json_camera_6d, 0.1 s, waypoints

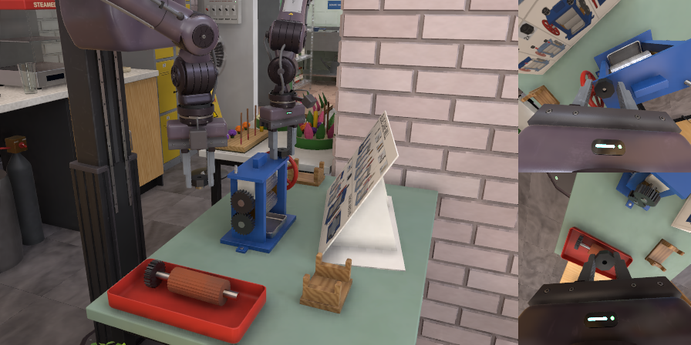R -118 15 915, 0 94 35, 98 -7 17, 32. L 59 -52 1171, 1 94 35, -80 21 -56, 46. Base. Camera 552, 0 -94 -35
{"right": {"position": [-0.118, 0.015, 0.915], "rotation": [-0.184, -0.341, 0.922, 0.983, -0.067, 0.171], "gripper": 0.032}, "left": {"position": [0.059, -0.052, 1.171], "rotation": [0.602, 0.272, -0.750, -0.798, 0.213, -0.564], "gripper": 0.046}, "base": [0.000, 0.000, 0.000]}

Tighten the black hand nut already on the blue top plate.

{"right": {"position": [-0.118, 0.015, 0.916], "rotation": [-0.171, -0.342, 0.924, 0.985, -0.059, 0.161], "gripper": 0.000}, "left": {"position": [0.059, -0.051, 1.172], "rotation": [0.971, 0.075, -0.225, -0.237, 0.337, -0.911], "gripper": 0.046}, "base": [0.000, 0.000, 0.000]}
